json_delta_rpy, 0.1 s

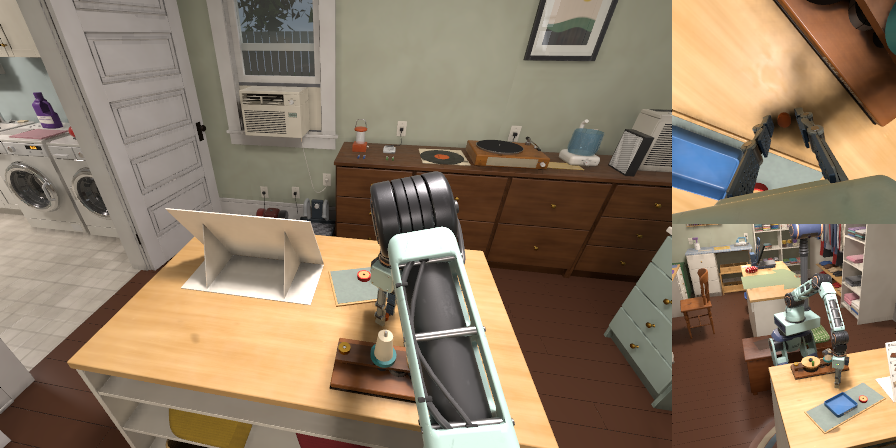R 615 -34 22, 0 0 -100, -74 67 0, 40. Base. Camera 10 131 684, 85 -4 -52, -4 -100 0

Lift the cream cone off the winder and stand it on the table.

{"arm": {"position": {"x": 0.0, "y": 0.0, "z": 8.5}}}
